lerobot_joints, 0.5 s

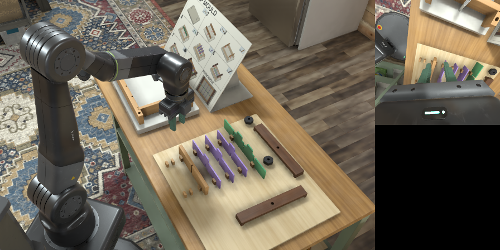R joints 24 22 95 0 63 90, 405 -236 141, 1 1 -100, 91 -41 1, 32. Torso joints 348. Base. Camera -395 -523 1084, 63 20 -75, 30 -96 -1
{"j1.pos": 23.9, "j2.pos": 21.9, "j3.pos": 94.8, "j4.pos": -0.2, "j5.pos": 63.2, "j6.pos": 90.1, "grip.pos": 29, "t1.pos": 347.7, "forward.pos": 0.0, "left.pos": 0.0, "turn_left.pos": 0.0}

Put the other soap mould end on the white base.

{"j1.pos": 35.3, "j2.pos": 24.4, "j3.pos": 100.4, "j4.pos": -1.1, "j5.pos": 55.1, "j6.pos": 101.0, "grip.pos": 29, "t1.pos": 347.8, "forward.pos": -0.1, "left.pos": -0.1, "turn_left.pos": 0.0}
